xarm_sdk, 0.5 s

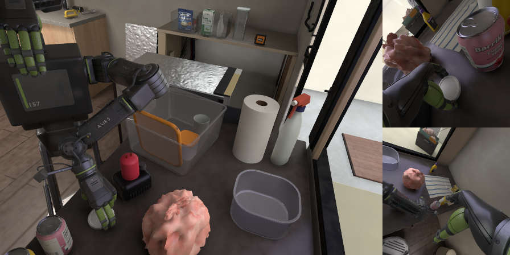R 360 35 444, 0 0 -100, 100 0 0, 96, tips 15 -12 123, 21 106 124, 4 106 125, -13 107 122, -28 104 102. L 514 84 15, 3 2 -100, -93 -36 -4, 72, tips 15 -2 124, 24 -89 126, 6 -90 125, -10 -41 58, -22 -40 53. Camera 999 99 676, -71 39 -59, 44 90 7
right.set_servo_cartesian([359.8, 35.0, 443.8, -179.9, 0.0, 90.0])
right.set_gripper_position(850)
right.move_thumb(14.9, -12.0, 123.1)
right.move_index(21.1, 105.6, 124.2)
right.move_middle(3.9, 106.3, 125.3)
right.move_ring(-12.6, 106.7, 121.6)
right.move_little(-28.2, 104.3, 102.2)
left.set_servo_cartesian([513.9, 84.1, 15.4, -178.0, 0.3, -69.0])
left.set_gripper_position(640)
left.move_thumb(15.1, -2.3, 124.4)
left.move_index(23.9, -89.4, 125.7)
left.move_middle(6.0, -89.7, 125.0)
left.move_ring(-9.9, -41.0, 58.2)
left.move_little(-21.6, -40.5, 52.8)

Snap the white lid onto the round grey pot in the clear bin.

right.set_servo_cartesian([360.0, 35.0, 443.7, -180.0, 0.0, 90.0])
left.set_servo_cartesian([515.5, 85.9, 46.2, -177.8, 0.3, -69.0])
left.set_gripper_position(505)
left.move_thumb(15.2, -14.5, 124.6)
left.move_index(23.8, -87.3, 125.8)
left.move_middle(6.1, -81.3, 124.2)
left.move_ring(-9.9, -41.3, 56.7)
left.move_little(-21.4, -41.3, 52.1)
